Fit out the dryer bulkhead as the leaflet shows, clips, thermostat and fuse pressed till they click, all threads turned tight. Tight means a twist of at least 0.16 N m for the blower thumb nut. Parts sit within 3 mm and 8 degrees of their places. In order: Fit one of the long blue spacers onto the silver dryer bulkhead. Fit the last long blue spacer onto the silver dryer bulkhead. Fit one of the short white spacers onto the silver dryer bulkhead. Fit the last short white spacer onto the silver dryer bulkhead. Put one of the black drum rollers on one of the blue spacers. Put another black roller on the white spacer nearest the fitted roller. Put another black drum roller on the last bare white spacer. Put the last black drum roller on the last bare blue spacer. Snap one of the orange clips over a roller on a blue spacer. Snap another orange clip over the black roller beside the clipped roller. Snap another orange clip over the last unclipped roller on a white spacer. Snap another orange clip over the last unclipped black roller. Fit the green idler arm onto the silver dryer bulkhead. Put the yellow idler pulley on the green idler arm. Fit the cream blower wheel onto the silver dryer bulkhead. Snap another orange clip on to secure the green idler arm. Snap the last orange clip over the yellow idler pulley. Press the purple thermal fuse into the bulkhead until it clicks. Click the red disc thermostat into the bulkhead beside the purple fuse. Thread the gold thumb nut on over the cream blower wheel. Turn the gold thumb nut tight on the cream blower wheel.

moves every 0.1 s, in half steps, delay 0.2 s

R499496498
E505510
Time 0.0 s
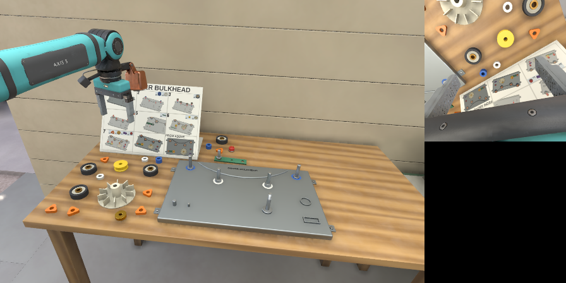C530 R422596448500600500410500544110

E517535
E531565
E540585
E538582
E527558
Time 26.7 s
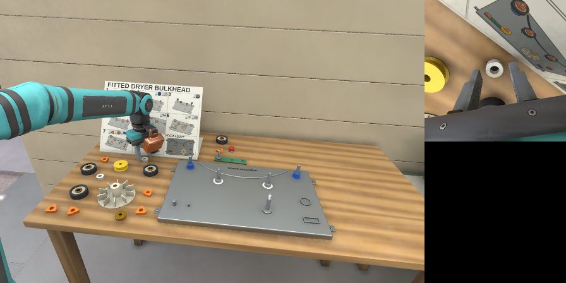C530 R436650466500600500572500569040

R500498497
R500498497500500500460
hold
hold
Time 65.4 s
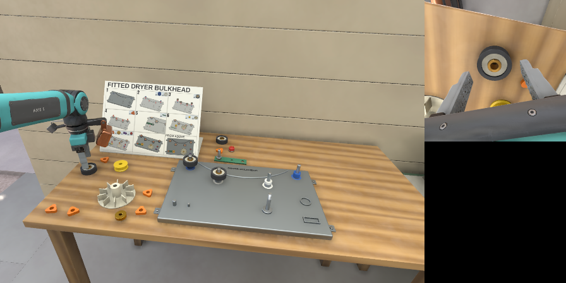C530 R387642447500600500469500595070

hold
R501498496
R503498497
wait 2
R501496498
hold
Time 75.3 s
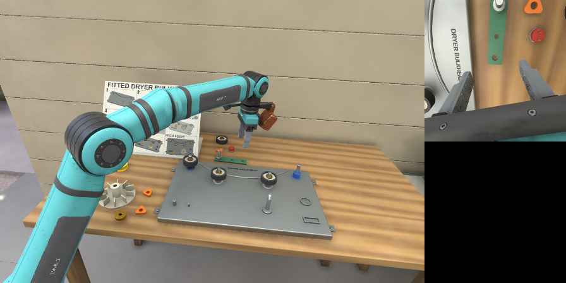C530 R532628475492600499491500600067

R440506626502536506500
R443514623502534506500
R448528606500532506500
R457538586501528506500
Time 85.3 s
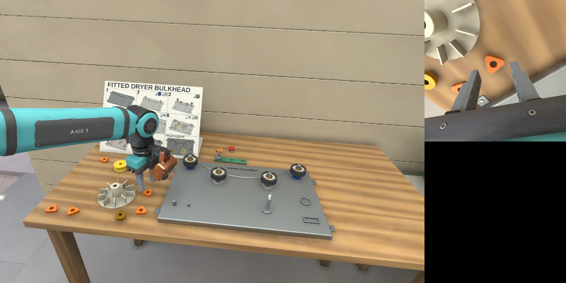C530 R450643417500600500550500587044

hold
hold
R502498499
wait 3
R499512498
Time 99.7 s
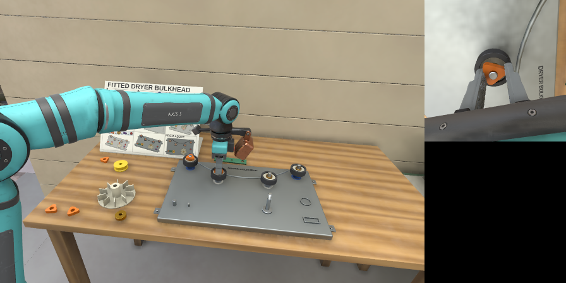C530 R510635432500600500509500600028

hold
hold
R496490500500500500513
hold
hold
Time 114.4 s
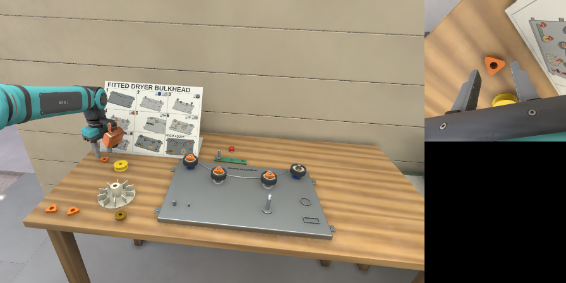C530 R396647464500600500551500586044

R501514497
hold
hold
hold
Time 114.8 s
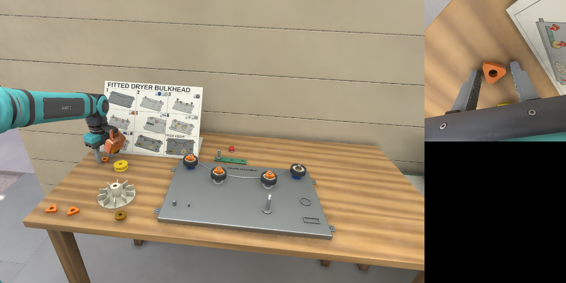C530 R396651464500600500551500586044

R500496500500500500460
R500496500500500500460
R499496498500500500466
R501498497
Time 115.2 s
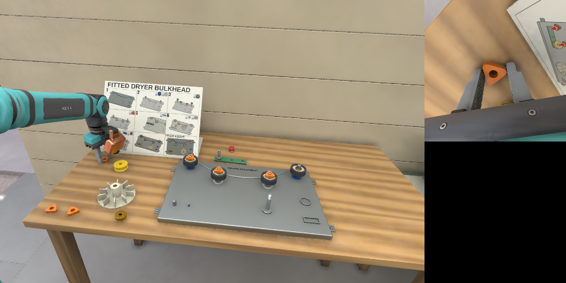C530 R396651464500600500551500586028

R501486497
R501464497
R508432498
R520404495500498500500
R544394492
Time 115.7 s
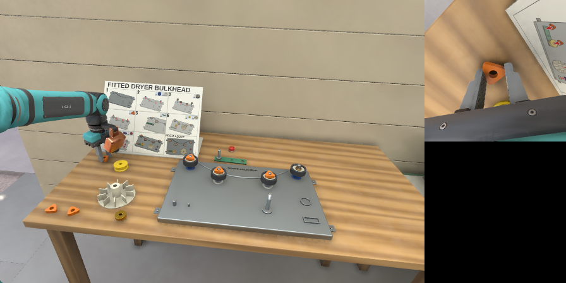C530 R396646464500600500551500586028

R572402488500496500500
R598426485
R617452483
R628474483499498498500
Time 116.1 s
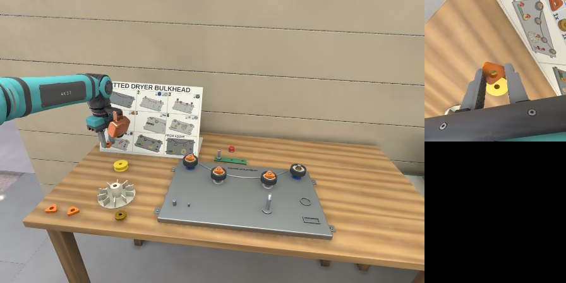C530 R407629463499600500549500587028

R632488481499496498500
R632496481
R633498480
R633500481501498497500
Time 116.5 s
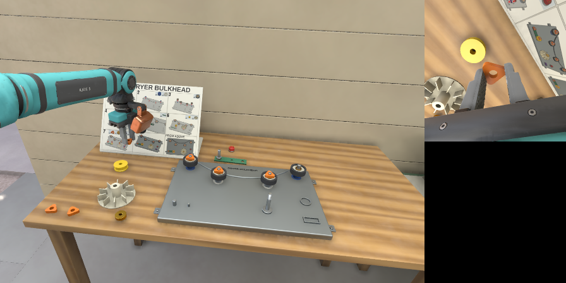C530 R430626460499600500547501588028

R633498481501496497500
R633500481
R633498482
R633498483500498500500
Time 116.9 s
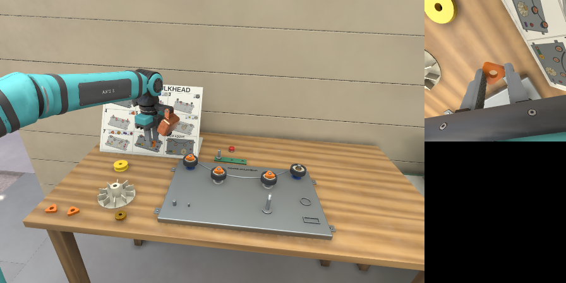C530 R453626457500600500546500589028

R632498482500496500500
R632498482
R631498481499496498500
R632498482
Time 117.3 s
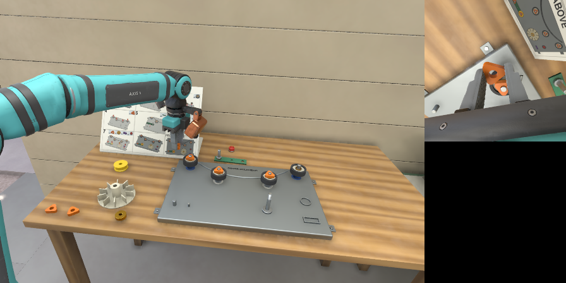C530 R480626454499600500544500590028

R632500482
R632498483501498497500
R629498483501496497500
R629496483
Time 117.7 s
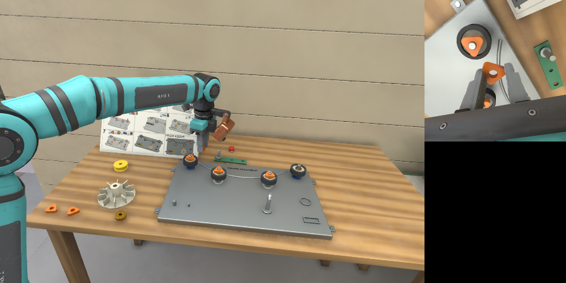C530 R501627451499600500543501590028

R628498482
R630496482499498498500
R629496483499496498500
R629496483
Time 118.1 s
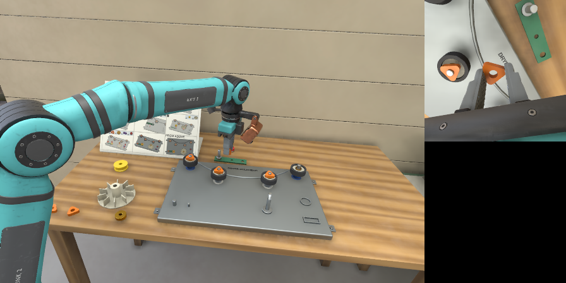C530 R524627448500600500541500591028

R628498483500496500500
R629498481
R629496481
R627496483499498498500
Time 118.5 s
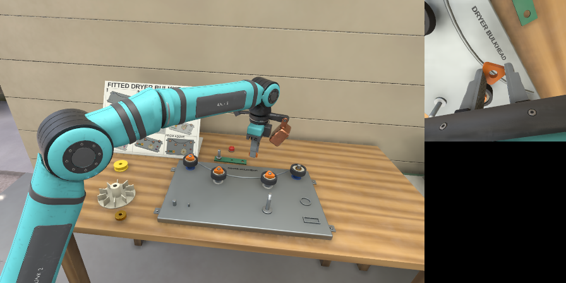C530 R551627445499600500539500592028

R627498483499496498500
R619502485
R609504486
R584508488
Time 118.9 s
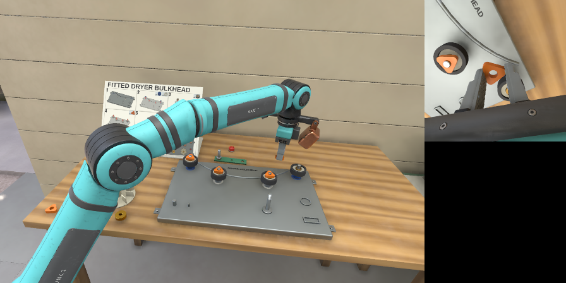C530 R571627442500600500537500593028

R556510490
R528510495502498499500
R512502497
R502498499
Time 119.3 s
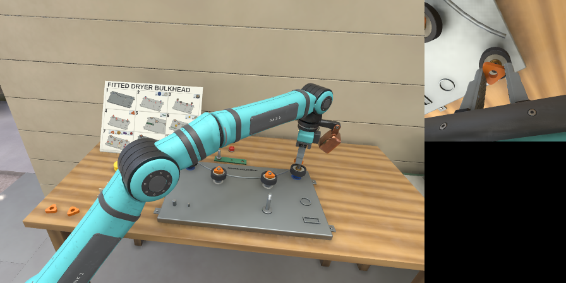C530 R583629440500600500537500593028

hold
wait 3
R496496500
R494494500
hold
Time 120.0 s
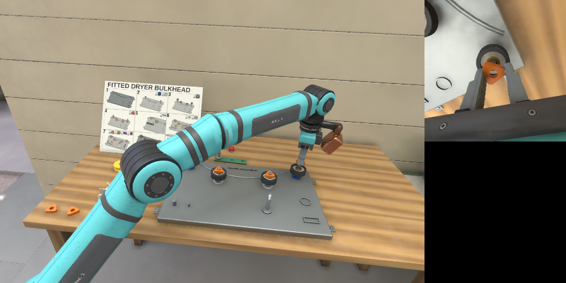C530 R584630440500600500536500593028

hold
hold
R499504498
R499508498498498501500
R497512499497486499500
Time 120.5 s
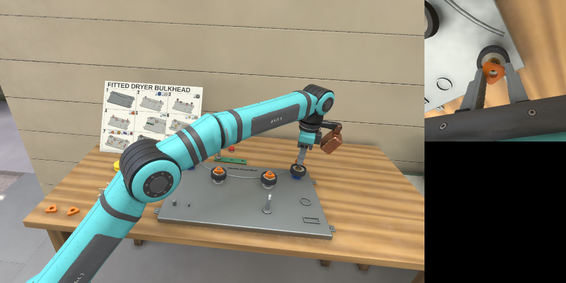C530 R583630441500600500536500593028

R496510500499470498500
R496508500500458500500
R497506497502458499500
R498506499500472500500
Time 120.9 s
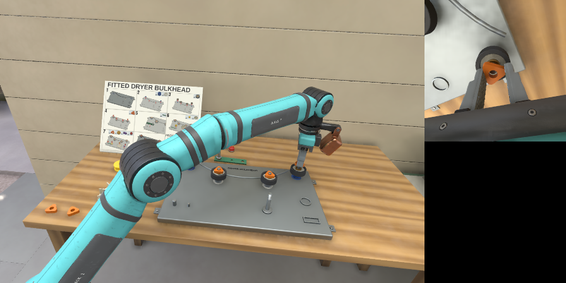C530 R583632441500600500526500597028

R498502500500486500500
hold
hold
R498496498
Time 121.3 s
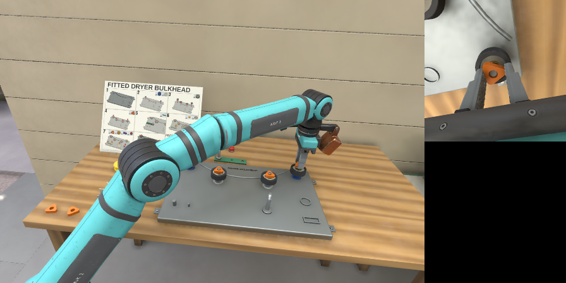C530 R583634441500600500510500599028

hold
hold
R496506498
R496516500
R498526500
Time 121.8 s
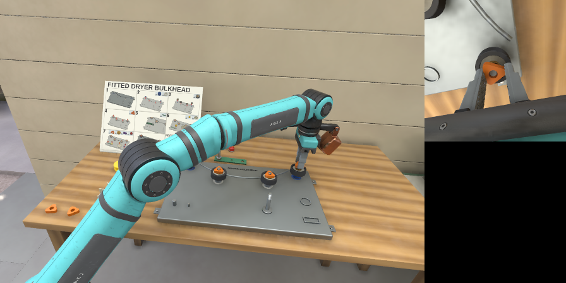C530 R583634441500600500510500600028

R498526500
R498528500
R498526500
R498510500
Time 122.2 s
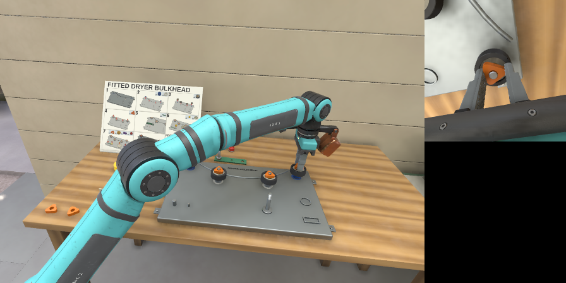C530 R583635441501600500510500600028

R498494500
R498492498
hold
hold
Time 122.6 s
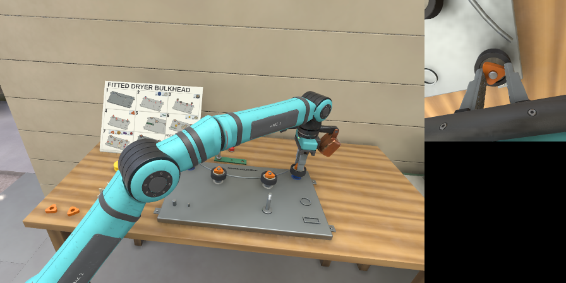C530 R583635441499600499510501600028

R496492498500500500513
hold
hold
R498494500
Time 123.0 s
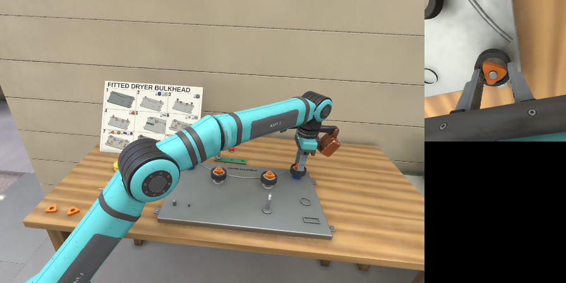C530 R583635440500600500510500600041

R498492500
R494476503
R484458506500500500505
R456450521
R423456538500502500500
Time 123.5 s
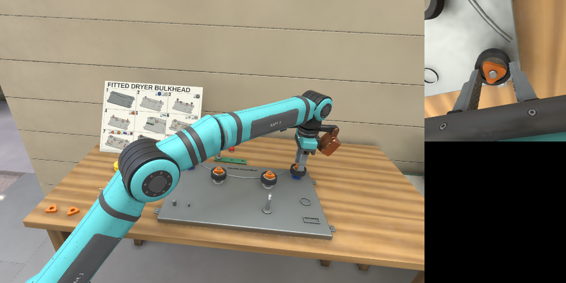C530 R583633441500600500510500600041

R397468553
R385480558500504498500
R384490559
R384496559500504500500
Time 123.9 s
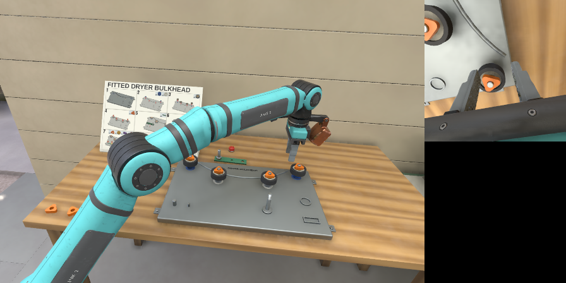C530 R567627449500600500511501599046

R382498558
R384502559
R384508557502502500500
R390516557
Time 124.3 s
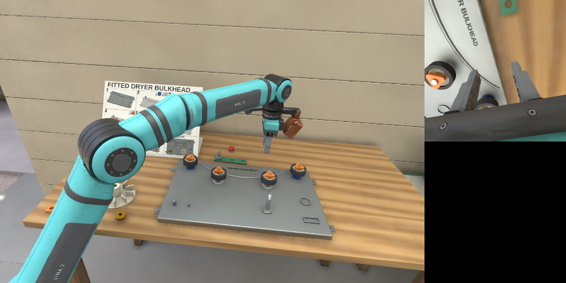C530 R549627458500600499513501599046

R404528549502504500500
R425540539
R451540523
R473534512
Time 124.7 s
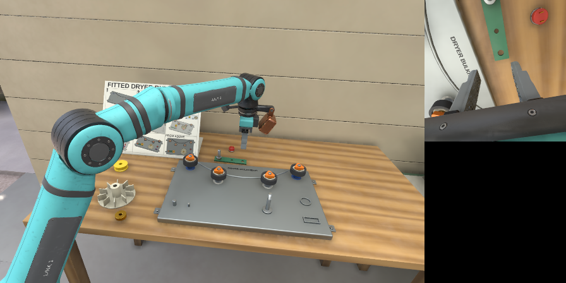C530 R531631468500600500514500599046

R488520504
hold
hold
R498494498
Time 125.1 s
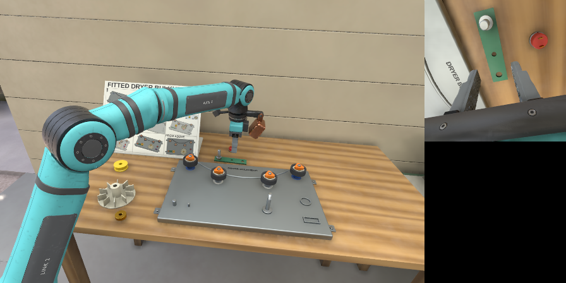C530 R526637470500600500515500599046

hold
R498500498
R498522498
R498548498500502500500
R500564498
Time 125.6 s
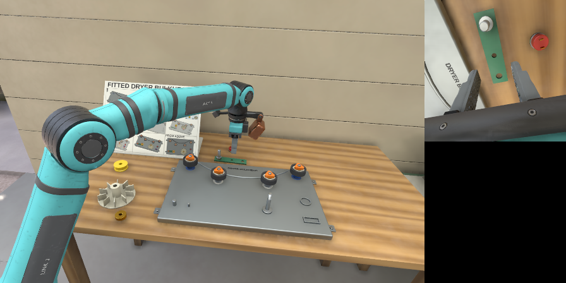C530 R526638470500600500515500599046

R500564498
R498544498
R498524498
R498508498
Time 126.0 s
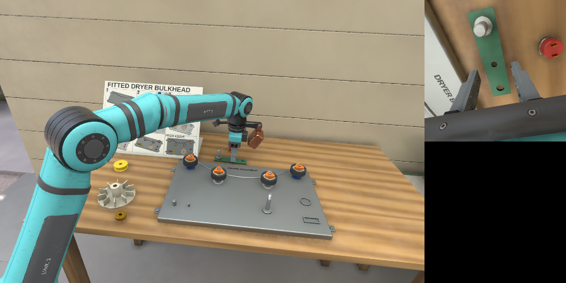C530 R527650470500600500516500599046

hold
hold
R498496500500500500460
R498494500500500500460
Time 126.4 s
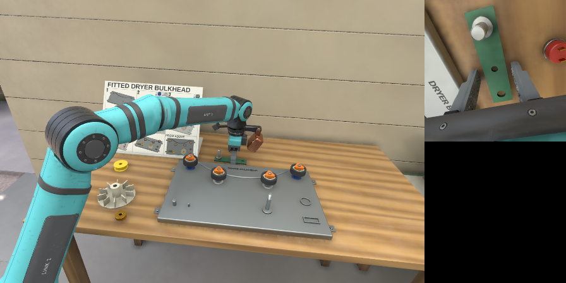C530 R527651470500600500516500599046

R496496501500500500467
hold
hold
hold
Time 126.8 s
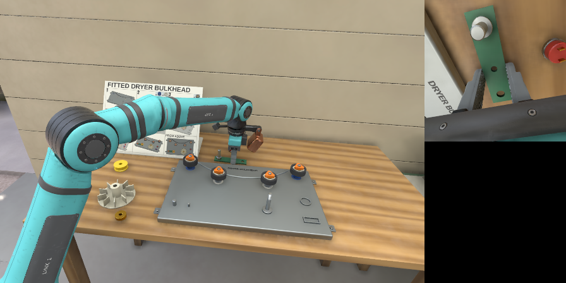C530 R526651470500600500516500599031

R498478498500494500500
R498460498500488500500
R497446496500474500500
R495446495500464500500
R493448491500456500500
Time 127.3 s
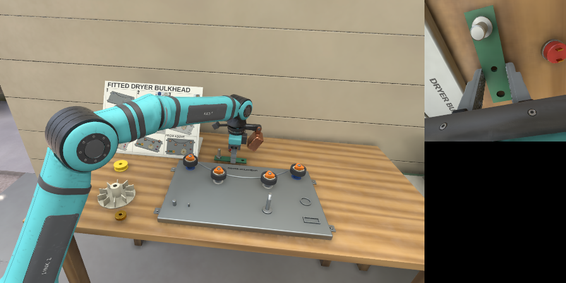C530 R526648470500600500511500599032

R490450488500456500500
R487452481500456500500
R484454478500456500500
R483458472500456500500
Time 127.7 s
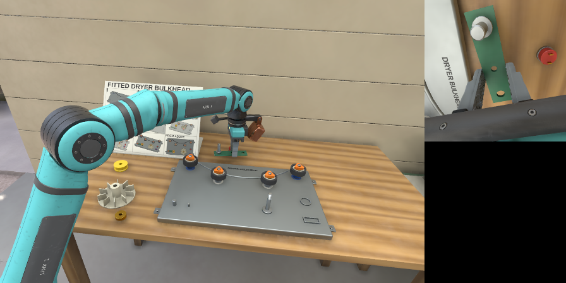C530 R526640468500600500485500599032

R481464468500454500500
R478470465500454500500
R477474462500454500500
R475478461499456502500
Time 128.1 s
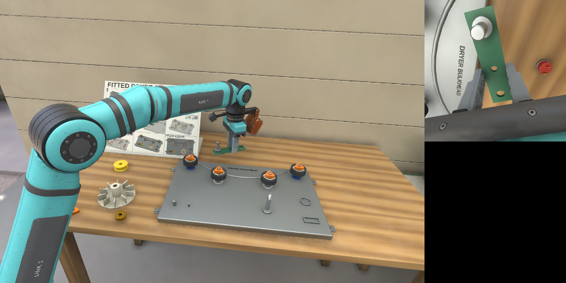C530 R523633464500600500458500591032

R475482460499456502500
R474486460499456502500
R473488460500456500500
R473490459500456500500
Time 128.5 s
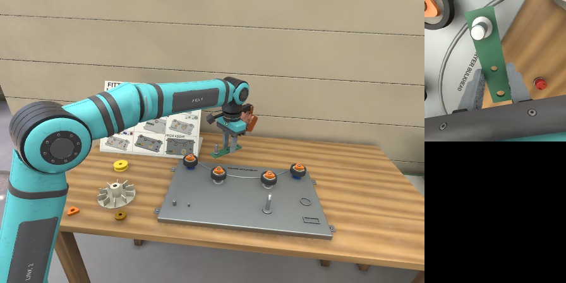C530 R519631457500600500435500576032

R474492458500454500500
R474494459500454500500
R474496460500454500500
R474494460500456500500
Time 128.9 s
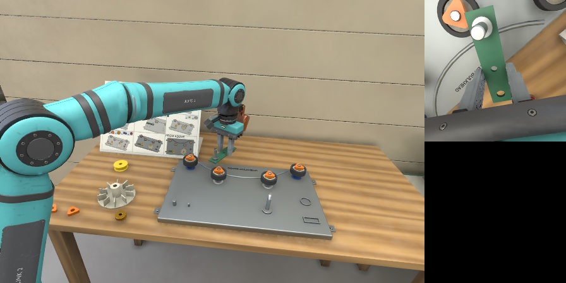C530 R515630450500600500416500555032

R474494457500456500500
R473494457500456500500
R473494459500456500500
R475494459500456500500
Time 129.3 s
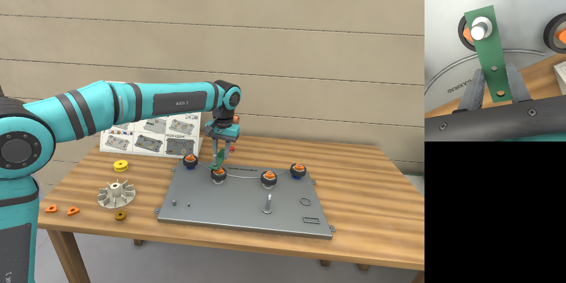C530 R510630443500600500404500529032

R473494458500454500500
R474496457498454500500
R474494459498454500500
R473496459498456500500
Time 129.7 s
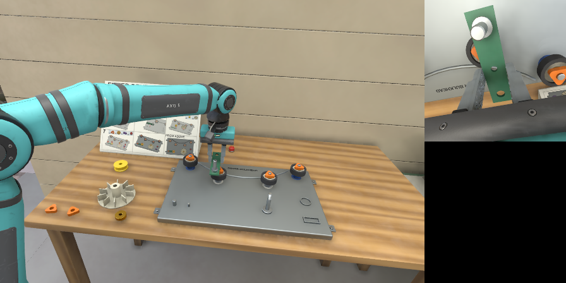C530 R506630435500600500400500502032

R474494459500456500500
R473494457500456500500
R475494459500456500500
R473496458500456500500
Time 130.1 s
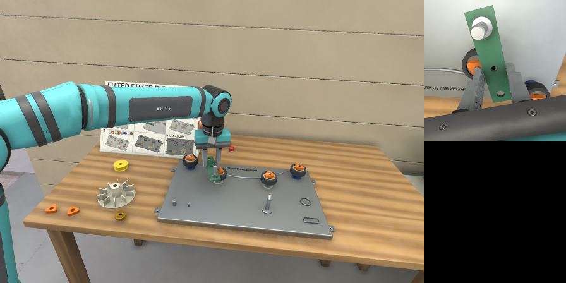C530 R502630428500600500403500474032

R475496458500454500500
R473496459500454500500
R474496460500454500500
R473498458499456502500
